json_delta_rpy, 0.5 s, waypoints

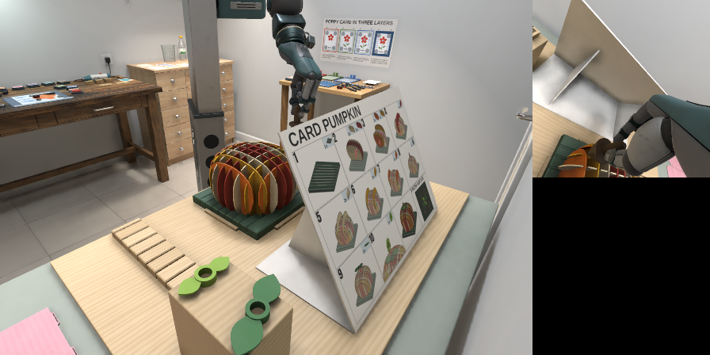R 26 -673 1063, -18 -2 -98, 17 -99 -1, 3, tips 15 34 124, 16 59 125, 7 45 65. Base. Camera -249 -1271 1246, 28 83 -47, 95 -31 1

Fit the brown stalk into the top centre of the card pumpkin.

{"arm": {"position": {"x": -3.1, "y": 0.4, "z": 0.2}, "rotation": {"roll": 0.0, "pitch": -0.1, "yaw": -0.1}, "grip": 0.00, "thumb": {"thumb_x": 0.7, "thumb_y": 6.3, "thumb_z": -1.7}, "index": {"index_x": 1.0, "index_y": -5.6, "index_z": -2.2}, "middle": {"middle_x": 0.0, "middle_y": 0.0, "middle_z": -0.2}}, "base": {"forward": -101.5, "left": -5.7, "turn_left": 6.6}}
